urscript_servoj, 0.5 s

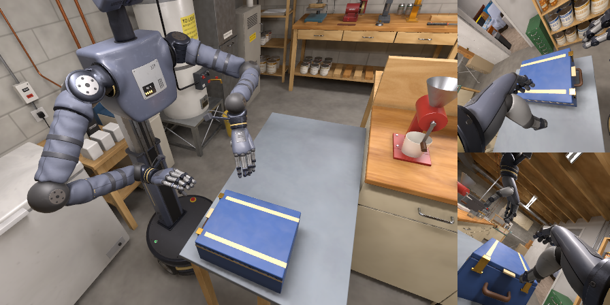R joints 30 55 -109 122 -78 -90 116, 375 -177 214, 84 8 -54, 54 5 84, 90, tips 15 -6 124, 21 99 125, 4 99 126, -12 100 122, -28 98 105. L joints 66 26 -80 103 54 -62 27, 506 -23 260, -2 3 -100, -64 77 4, 82, tips 15 1 124, 21 -95 125, 4 -95 125, -12 -96 121, -27 -95 107. Torso joints 863. Base. Camera 856 -552 854, -46 62 -64, 84 53 -9
servoj([0.5318, 0.9583, -1.8960, 2.1363, -1.3693, -1.5722, 2.0219]) # right
rq_move(16) # right
set_thumb([0.015, -0.006, 0.124]) # right
set_index([0.021, 0.099, 0.125]) # right
set_middle([0.004, 0.099, 0.126]) # right
set_ring([-0.012, 0.100, 0.122]) # right
set_little([-0.028, 0.098, 0.105]) # right
servoj([1.1592, 0.4588, -1.3946, 1.7962, 0.9387, -1.0862, 0.4755]) # left
rq_move(38) # left
set_thumb([0.015, 0.001, 0.124]) # left
set_index([0.021, -0.095, 0.125]) # left
set_middle([0.004, -0.095, 0.125]) # left
set_ring([-0.012, -0.096, 0.121]) # left
set_little([-0.027, -0.095, 0.107]) # left
set_torso([0.863])
set_base([0.000, 0.000, 0.0000])

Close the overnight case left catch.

servoj([0.5720, 1.0956, -1.8914, 2.2718, -1.2960, -1.4929, 2.0056]) # right
rq_move(1) # right
set_thumb([0.015, -0.013, 0.123]) # right
set_index([0.021, 0.106, 0.124]) # right
set_middle([0.004, 0.106, 0.126]) # right
set_ring([-0.012, 0.106, 0.122]) # right
set_little([-0.028, 0.104, 0.102]) # right
servoj([1.1580, 0.6220, -1.3606, 1.9775, 0.9291, -1.0454, 0.5159]) # left
rq_move(0) # left
set_thumb([0.015, 0.013, 0.123]) # left
set_index([0.021, -0.106, 0.124]) # left
set_middle([0.004, -0.106, 0.125]) # left
set_ring([-0.012, -0.107, 0.122]) # left
set_little([-0.029, -0.104, 0.102]) # left
set_torso([0.862])
set_base([0.000, 0.000, -0.0003])
